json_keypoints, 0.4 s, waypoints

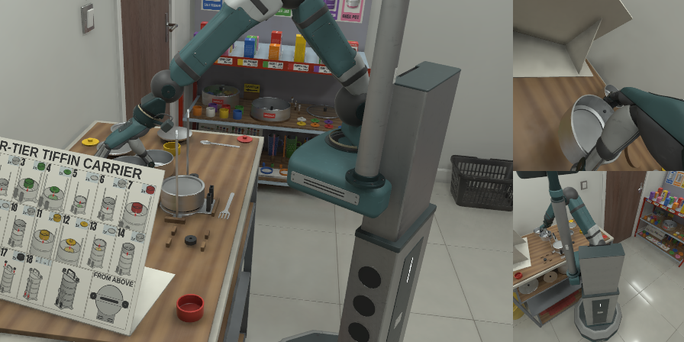R 442 434 1018, -3 -3 -100, 68 73 -4, 96, tips 15 -18 119, 22 110 121, 4 103 126. Base. Camera -460 1215 1620, 50 -74 -45, -81 -58 6
{"arm": {"points": [445.0, 437.4, 1137.7, 402.5, 391.2, 1020.1, 481.2, 476.3, 1015.5], "thumb": [15.4, -17.6, 119.3], "index": [21.7, 109.5, 120.9], "middle": [4.1, 103.2, 125.7]}, "base": [0.0, 0.0, 0.000]}

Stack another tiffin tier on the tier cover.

{"arm": {"points": [394.6, 357.7, 1157.4, 359.5, 315.9, 1036.4, 437.4, 399.0, 1038.7], "thumb": [13.9, -14.3, 120.3], "index": [21.1, 102.1, 123.3], "middle": [4.2, 95.2, 125.9]}, "base": [0.1, 0.0, 0.000]}
